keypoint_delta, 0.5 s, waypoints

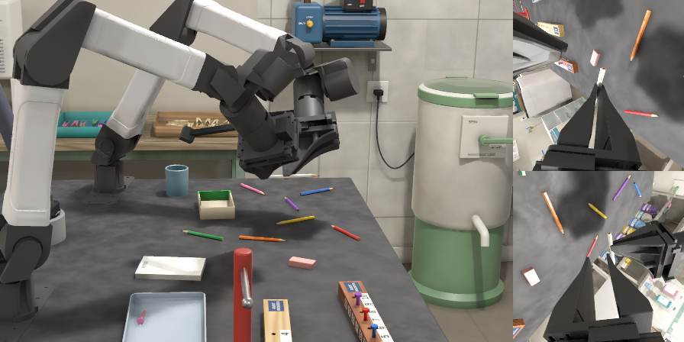R 14 400 1401, 43 68 60, 6 -68 73, 22. L 58 421 1458, 1 65 -76, 19 74 64, 5. Camera 540, 0 28 96, 100 -1 0

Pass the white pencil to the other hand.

R503506507500498502501497501 L500499499499494495501501502
